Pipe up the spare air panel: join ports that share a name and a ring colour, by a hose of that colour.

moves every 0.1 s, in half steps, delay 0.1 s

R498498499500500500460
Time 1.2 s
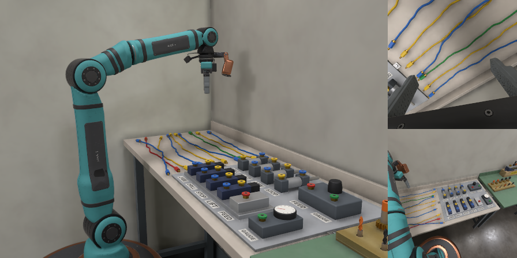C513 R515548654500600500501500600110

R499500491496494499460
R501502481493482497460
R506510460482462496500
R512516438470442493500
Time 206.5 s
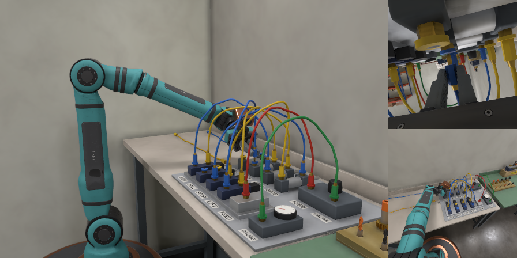C513 R554593557536537414592500539015

R499530497504500501500
R499536497507500503500
R500536496509500503500
R500536496509500503500
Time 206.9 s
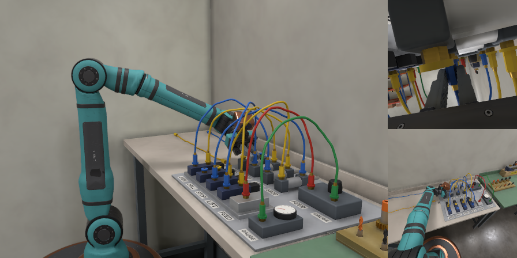C513 R554597557536538415592499539015

hold
R500530496
R499514497503500503500
R498498499500500500500
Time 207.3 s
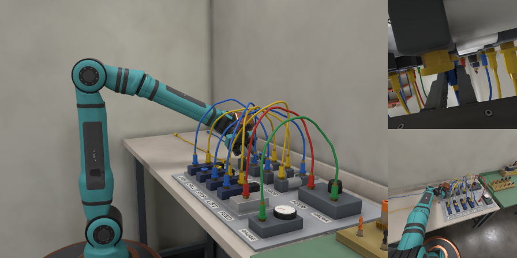C513 R554597557537537415592499539015

R498496499500500500500
R496494499
hold
hold
R496494499498500499511
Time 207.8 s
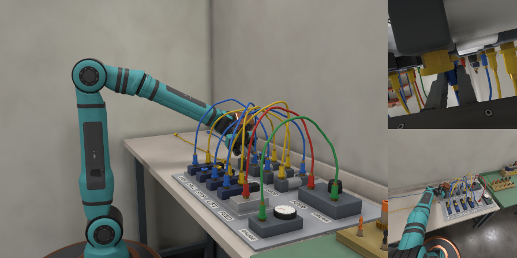C513 R554597557536537415592499539015

hold
R497496501
hold
hold
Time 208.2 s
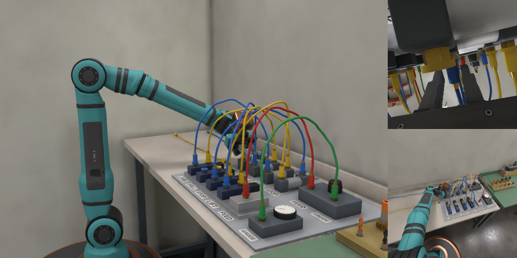C513 R554596557537537414592499539026

hold
R489490519
R481480540500498504500
R470468564496492522500
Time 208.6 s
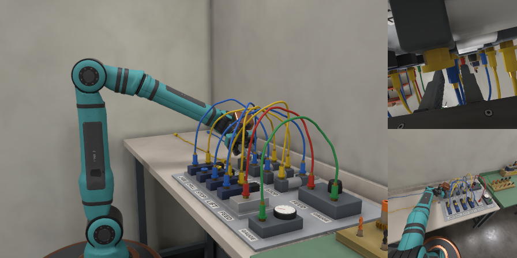C513 R553596559536537414592500539026

R463460576492482544500
R462460578488468572500
R463460571487456593500
R466462564485446603500
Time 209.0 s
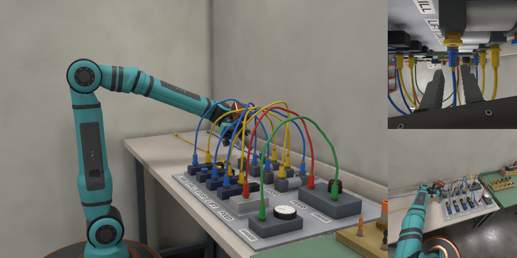C513 R548590570535542417584525548026

R467464560484440607500
R466466562484434607500
R466466562484428607524
R466472564486424606500
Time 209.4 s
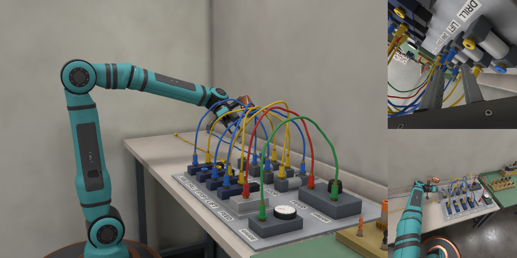C513 R542584581533556424534568564026

R466480564487420604500
R466496562488414600500
R464508561489410598500
R464520561490406595500
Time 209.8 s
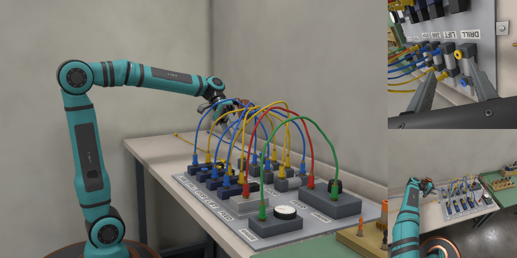C513 R537582591529568433462572557050

R466526564494404592500
R466532564495400588500
R466534562496398584500
R467538560497398578500
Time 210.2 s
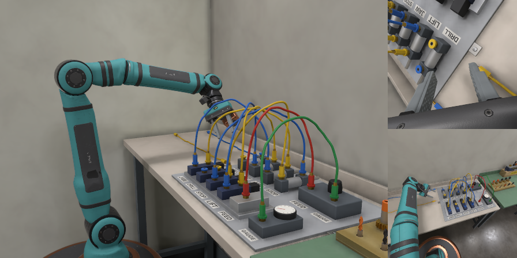C513 R532587602524579444410540518050

R469544555499400570500
R477552538500422551500
R487558517501450532500
R495548502501476515500
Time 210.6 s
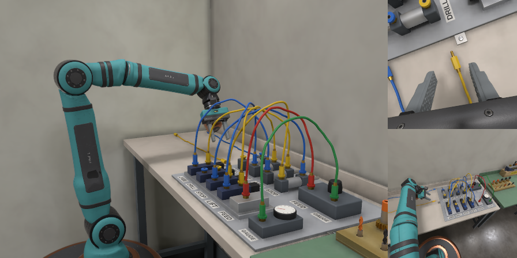C513 R527594610520587455405505468050

R499528497502490507500
hold
hold
hold
